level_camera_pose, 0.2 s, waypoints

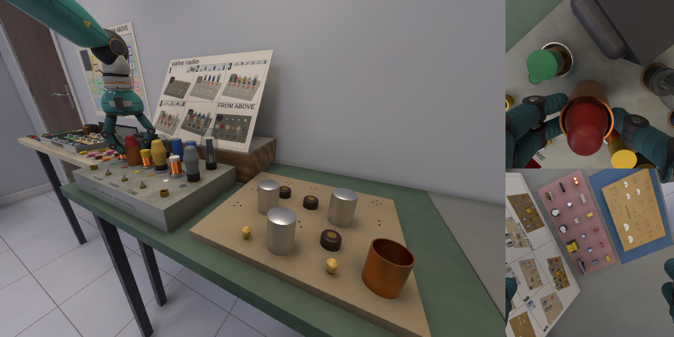R 383 -98 -241, 0 100 1, -66 -1 75, 126, tips 0 -75 146, 12 74 147, -12 74 147. L -333 146 502, -3 100 2, 94 2 35, 34, tips 0 25 144, 12 -27 146, -12 -26 146. Base. Head 49 23. Camera 235, 0 39 92, 100 0 0
R596475190500600501434499575126t500500500i500500500m500500500 L417537376497600502594502535034t500500500i500500500m500500500 B500500500 E500500

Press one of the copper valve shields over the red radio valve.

Lt500501500i500499500m500499500
